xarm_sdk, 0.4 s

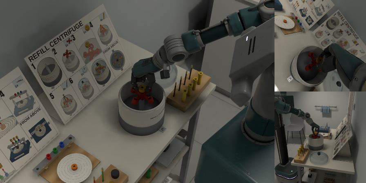R 550 -151 167, -1 0 -100, 82 58 -1, 10, tips 14 30 124, 15 65 126, 7 44 65, -10 41 58, -21 40 52. Base. Camera -114 509 1169, 49 -47 -74, -68 -73 1
arm.set_servo_cartesian([550.4, -150.5, 167.1, -179.6, -0.3, 125.3])
arm.set_gripper_position(84)
arm.move_thumb(13.9, 29.9, 124.2)
arm.move_index(15.0, 64.7, 125.8)
arm.move_middle(6.8, 44.2, 65.2)
arm.move_ring(-9.8, 41.3, 57.6)
arm.move_little(-21.3, 40.1, 52.2)
base.move(0.0, 0.0, 0.0)

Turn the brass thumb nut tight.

arm.set_servo_cartesian([550.5, -150.9, 167.0, -179.5, -0.2, 92.0])
arm.set_gripper_position(0)
arm.move_thumb(16.4, 41.7, 121.1)
arm.move_index(16.8, 50.3, 121.4)
arm.move_middle(6.9, 45.2, 63.0)
arm.move_ring(-9.8, 42.4, 55.9)
arm.move_little(-21.6, 41.8, 50.3)
base.move(0.0, -0.3, 0.0)
